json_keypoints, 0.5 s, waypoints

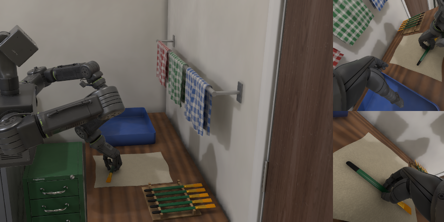R 406 44 14, 0 0 -100, 95 -33 0, 13, tips 13 26 105, 20 51 106, 6 52 106, -8 34 55, -18 33 50. L 430 271 182, 0 0 -100, -82 57 0, 81, tips 13 10 103, 18 -89 104, 3 -90 105, -11 -90 102, -24 -88 86. Base. Camera 205 -1436 781, 26 91 -33, 96 -27 2
{"right": {"points": [406.8, 43.7, 133.6, 390.9, 49.3, 13.7, 421.9, 38.6, 13.6], "thumb": [12.8, 26.2, 104.6], "index": [20.0, 51.1, 106.0], "middle": [5.6, 52.0, 105.8], "ring": [-8.2, 33.7, 55.3], "little": [-18.2, 33.1, 50.0]}, "left": {"points": [430.4, 271.0, 301.8, 388.8, 299.6, 181.9, 471.3, 242.0, 181.7], "thumb": [12.6, 10.3, 103.3], "index": [17.7, -89.0, 104.3], "middle": [3.4, -89.5, 105.3], "ring": [-10.6, -90.1, 102.1], "little": [-23.7, -87.9, 85.8]}, "base": [0.0, 0.0, 0.000]}

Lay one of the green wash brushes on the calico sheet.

{"right": {"points": [406.8, 43.7, 133.6, 397.0, 47.2, 13.7, 415.9, 40.7, 13.6], "thumb": [12.8, 33.7, 102.6], "index": [19.0, 46.2, 104.0], "middle": [4.6, 48.1, 103.7], "ring": [-8.1, 33.7, 51.0], "little": [-17.5, 33.1, 46.3]}, "left": {"points": [430.4, 270.9, 301.8, 388.7, 299.7, 182.0, 471.2, 242.1, 181.7]}}
